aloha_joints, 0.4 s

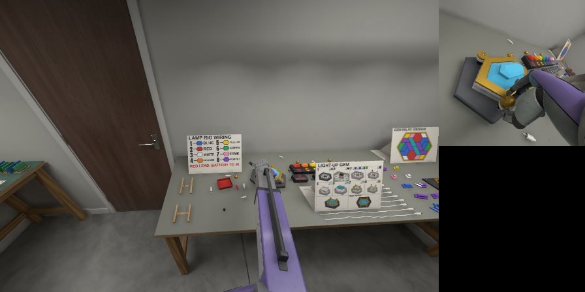R joints 21 84 106 -29 -59 52, 651 -305 937, -2 1 -100, 43 -90 -1, 29, tips 15 25 121, 24 69 123, 6 69 123, -8 29 69, -17 30 61. Torso joints 706. Base. Camera 42 152 1703, 80 -17 -57, -21 -98 0
[0.374, 1.458, 0.106, -0.499, -1.031, 0.914, 0.31, 0.015, 0.025, 0.121, 0.024, 0.069, 0.123, 0.006, 0.069, 0.123, -0.008, 0.029, 0.069, -0.017, 0.030, 0.061, 0.706, 0.000, 0.000, 0.000]

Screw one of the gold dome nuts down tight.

[0.542, 1.455, 0.094, 0.246, -0.847, -0.416, 0.31, 0.015, 0.025, 0.122, 0.024, 0.069, 0.123, 0.006, 0.070, 0.123, -0.008, 0.031, 0.076, -0.018, 0.032, 0.069, 0.706, 0.000, 0.000, 0.000]
